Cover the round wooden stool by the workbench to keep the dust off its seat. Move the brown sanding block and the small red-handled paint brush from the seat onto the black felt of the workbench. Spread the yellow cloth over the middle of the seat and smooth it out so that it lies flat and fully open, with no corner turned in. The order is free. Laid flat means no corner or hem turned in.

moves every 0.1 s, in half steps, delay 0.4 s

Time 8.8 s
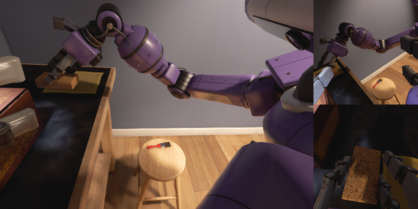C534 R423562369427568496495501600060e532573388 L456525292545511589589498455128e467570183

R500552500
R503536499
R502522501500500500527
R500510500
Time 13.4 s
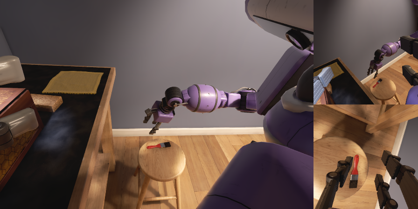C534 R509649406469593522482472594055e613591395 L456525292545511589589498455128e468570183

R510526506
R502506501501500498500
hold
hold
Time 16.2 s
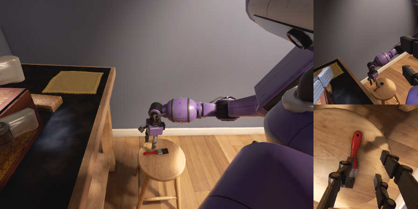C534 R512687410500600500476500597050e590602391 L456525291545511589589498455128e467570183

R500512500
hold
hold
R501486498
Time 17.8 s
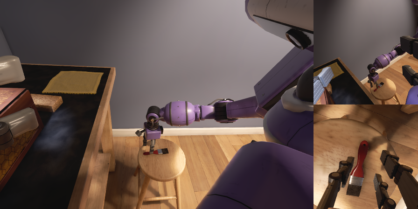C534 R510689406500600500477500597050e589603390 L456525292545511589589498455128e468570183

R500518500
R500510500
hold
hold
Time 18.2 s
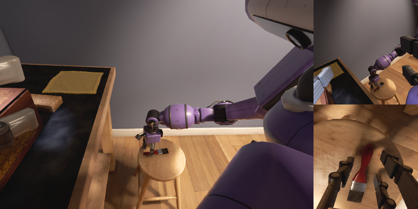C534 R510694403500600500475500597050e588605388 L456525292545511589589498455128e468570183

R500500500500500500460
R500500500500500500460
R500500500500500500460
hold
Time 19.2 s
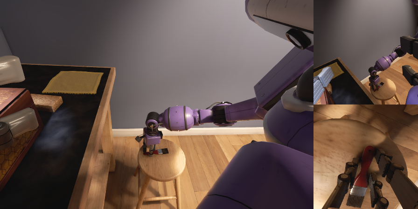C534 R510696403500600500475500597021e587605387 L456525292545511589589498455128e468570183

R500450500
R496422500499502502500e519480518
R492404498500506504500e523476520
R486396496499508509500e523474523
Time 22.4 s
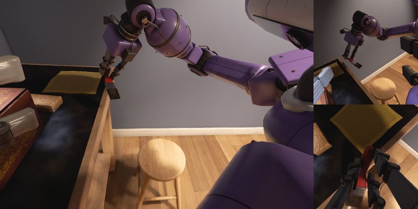C534 R461562385453584527574521564020e552553406 L456525292545511589589498455128e467570183

R465514477481524482500e457458470
R467516478481524482500e457456467
R468516476481524482500e454460464
R466516475482524483500e453472458
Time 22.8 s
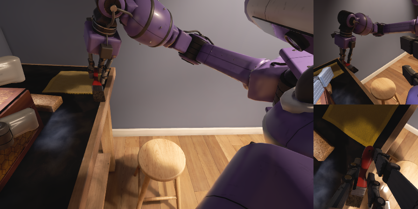C534 R453564380471593522588517544020e540541401 L456525292545511589589498455128e467570183

R465520477481522484500e455480457
R473548482487518487500e464504467
R483576490491512492500e478532482
R491574495495506497500
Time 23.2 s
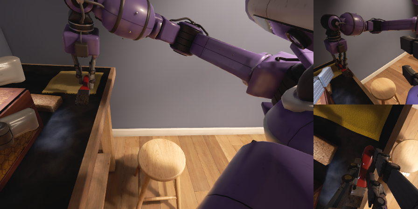C534 R445568375489599511597508525020e529531394 L456525292545511589589498455128e467570183

R498554499
R502536501
R502524501500500500525
R500514500
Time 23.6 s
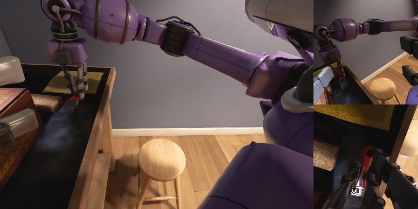C534 R439578371500600501599500511020e521532386 L456525291545511589589498455128e467570183

hold
hold
hold
hold
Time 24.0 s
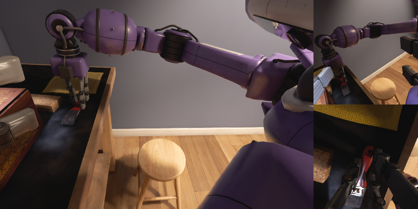C534 R439587371500600500600500510020e521537387 L456525292545511589589498455128e468570183

hold
hold
R499476502
R500450504501500503533
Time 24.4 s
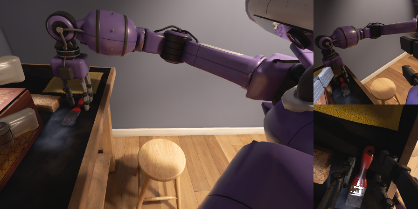C534 R439588371500600500600500510045e521537387 L456525292545511589589498455128e468570183

R503426523501500510500
R509422545501500514500
R513436573500500523500
R513462591500500532500
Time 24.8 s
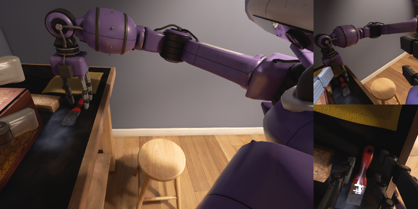C534 R439584371500600500600500510045e521536387 L456525292545511589589498455128e468570183

R514476601501498538500
R516480602502498536500
R517480601502498536500
R513480596500500535500
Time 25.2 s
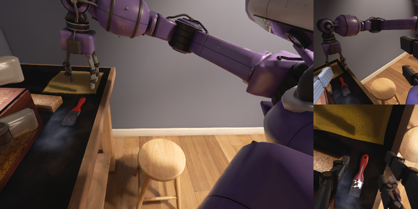C534 R441570383485599501598515510077e529529393 L456525291545511589589498455128e468570183

R511484579500500528500
R509490556502500520500
R503494527501500510500
hold
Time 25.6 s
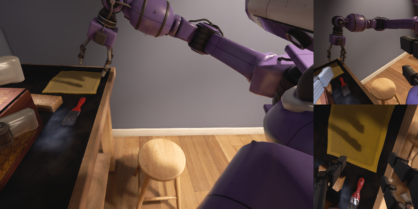C534 R445565405458591502590542512078e549533406 L456525292545511589589498455128e468570183

R500500500500500500500
hold
R498504499
R483520497499500495500
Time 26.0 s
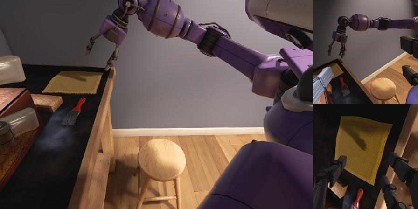C534 R446563416447585502584553512078e560535410 L456525292545511589589498455128e468570183

R466540499495498488500
R446558496491496483500
R440570495491496481500
R456566495495498485500
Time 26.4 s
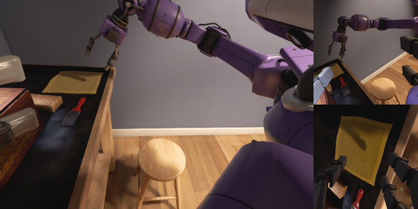C534 R446563415447585502584552512078e560535410 L456525292545511589589498455128e468570183

R476550497
R493536500
R500526500
R500514500
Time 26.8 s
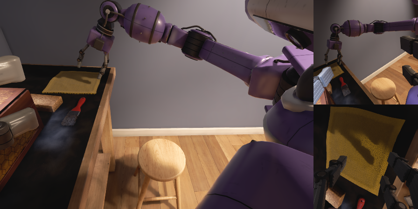C534 R435577415459591495590541511078e543538403 L456525292545511589589498455128e468569183

R500506500500500500500
hold
hold
R502508497501500491500
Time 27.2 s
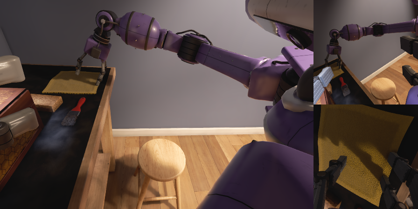C534 R433583415460591495591541511078e539541401 L456525292545511589589498455128e468570183

R504512493503500483500
R505514487504500474500
R507516483503500467500
R508516482504500465500
R510516483504500465500
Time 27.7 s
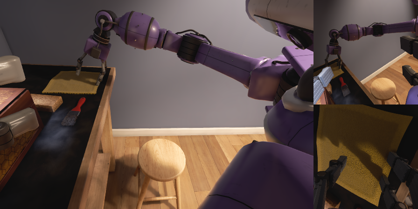C534 R433584414462593495592538511078e538541400 L456525292545511589589498455128e468570183

R510512487506500471500
R509508489503500479485
R508504495502502489500
R505502499500500496490
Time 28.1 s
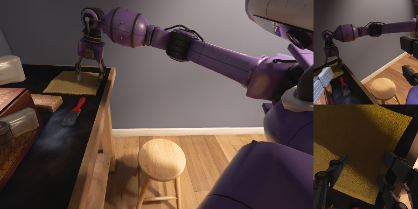C534 R435587412484599498598516513077e525536391 L456525292545511589589498455128e468570183

R507502500501500498490
R505502499501500498490
R506504501498500499490
R504506500498500499490
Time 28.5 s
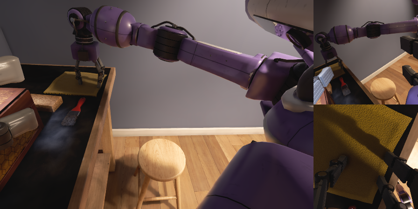C534 R436588410499600500599501512077e516534381 L456525291545511589589498455128e468570183

R503506502500500500490
R503510502500500500490
R503510502498500499490
R500510500498500499490
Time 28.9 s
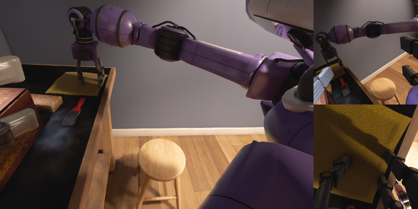C534 R437587409500600500599500513067e517534382 L456525291545511589589498455128e468570183

R498510499500500500490
R500510500500500500490
R500510500500500500490
R498510499500500500490
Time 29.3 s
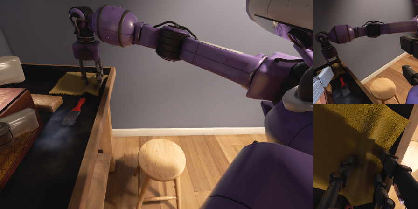C534 R438587410500600500599500513048e517534383 L456525291545511589589498455128e468570183

R498510499498500499490
R498510499498500499490
hold
R500510500500500500490
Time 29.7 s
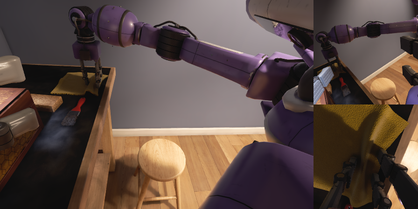C534 R438587410500600501599500513038e518534383 L456525291545511589589498455128e468570183

R500510500500500500490
R500510500500500500490
hold
hold
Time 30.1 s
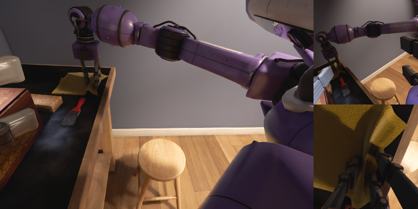C534 R438587410500600500599500512028e517534383 L456525291545511589589498455128e468570183

R499510502498500499490
R497510501498500499491
R498508499500500500494
hold
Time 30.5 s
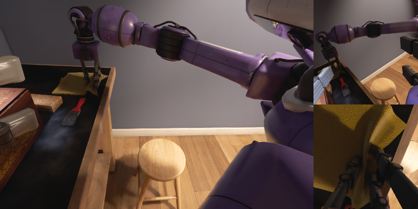C534 R438587410500600501599500513023e518534383 L456525291545511589589498455128e468570183

hold
R502496501498500503500
R508476502497500510500
R513454501498500515500
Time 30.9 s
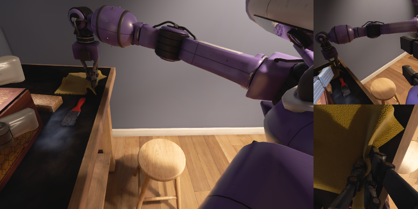C534 R438588410500600500599499513004e517534383 L456525291545511589589498455128e468570183

R517438503497500517500
R518440501497500517500
R513448501496500514500
R509466501497500510500
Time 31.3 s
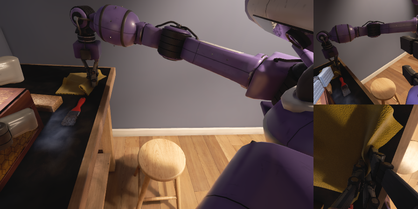C534 R439586410497600500599503513004e521534387 L456525292545511589589498455128e468570183

R503484502
hold
hold
hold
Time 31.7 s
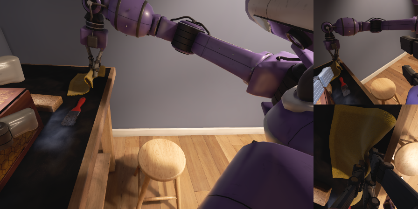C534 R442573410485599498598515512004e532530396 L456525292545511589589498455128e468570183

hold
hold
hold
hold
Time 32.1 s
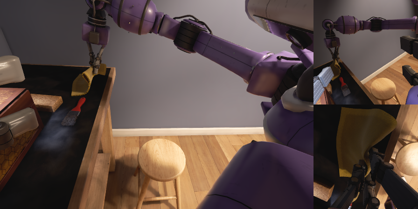C534 R442571410483598498598517512004e534530397 L456525292545511589589498455128e467570183

hold
hold
hold
hold
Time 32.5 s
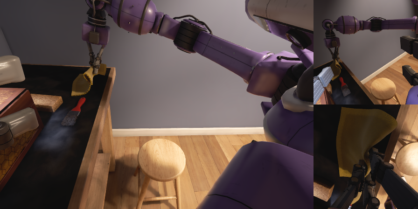C534 R443571410483599498598517512004e534530397 L456525292545511589589498455128e467570183

hold
hold
hold
hold
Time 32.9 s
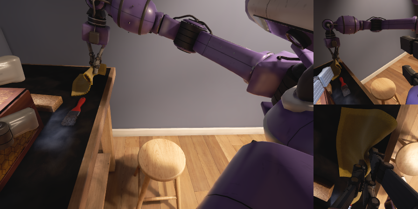C534 R443571410483599498598517512004e534530397 L456525292545511589589498455128e467570183

hold
hold
R511480502499500506500
R524456503499500513500
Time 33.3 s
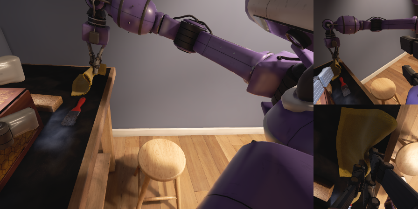C534 R443571410483599498598517512004e534530397 L456525292545511589589498455128e467570183

R539430505498500520500
R550416506496500523500
R564420510495500527500
R577434511495500532500
R591458515494502534500
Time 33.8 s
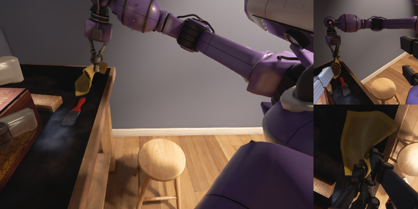C534 R445566411478598498597522512004e539529401 L456525292545511589589498455128e468570183

R599480514493502535500
R601504513493502535500
R601524511494502534500
R592546506494502529500
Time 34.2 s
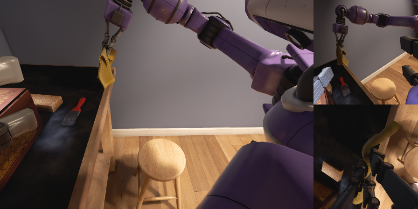C534 R459550412458591496590542511004e562527410 L456525292545511589589498455128e468570183

R577562499496502526500
R552582494498502520500
R530596488497502512500
R512604484497500505500
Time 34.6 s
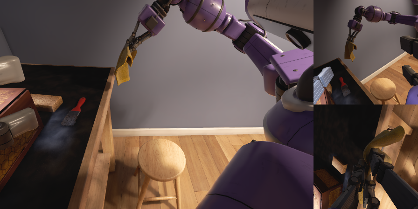C534 R481550415435576495576565507004e600529413 L456525292545511589589498455128e468570183

R497606482499500502500
R491606481e482540515
R490604478
R488600477
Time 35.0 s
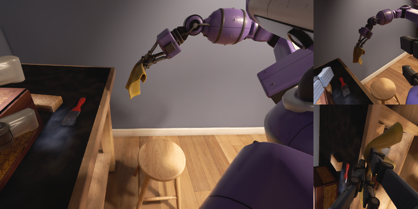C534 R493567413424565495565576505004e623521404 L456525291545511589589498455128e468570183

R490604478
R489604479
R489604479
R490604478
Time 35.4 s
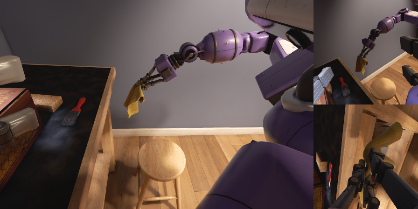C534 R491590409423564495564577505004e620529407 L456525292545511589589498455128e467570183

R490602478e480580498
R489602479e479582492
R491602481
R492604482
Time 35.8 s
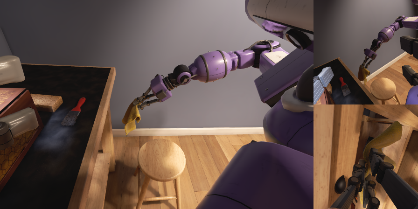C534 R489613404424564494564577505004e615545410 L456525292545511589589498455128e467570183

R495602485
R497596489e484564479
R502590492
R504584498
